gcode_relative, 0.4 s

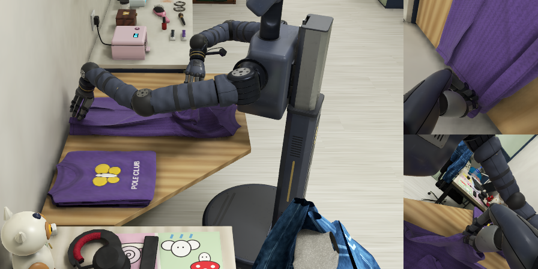R 299 48 880, -6 39 -92, -34 86 38, 0, tips 15 40 125, 22 50 126, 6 51 126, -12 47 121, -28 49 110. L 721 244 784, 23 52 -82, -35 83 43, 0, tips 15 -40 125, 22 -53 126, 4 -51 126, -12 -47 121, -28 -49 109. Base. Camera -302 1616 1859, 28 -77 -57, -93 -36 2

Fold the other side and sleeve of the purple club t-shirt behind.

T1 G91 G1 X12.4 Y-29.5 Z-20.7 A4.6 B1.7 C0.9 S0.0
T2 G91 G1 X4.8 Y-10.6 Z-5.2 A4.4 B0.3 C-0.6 S0.0
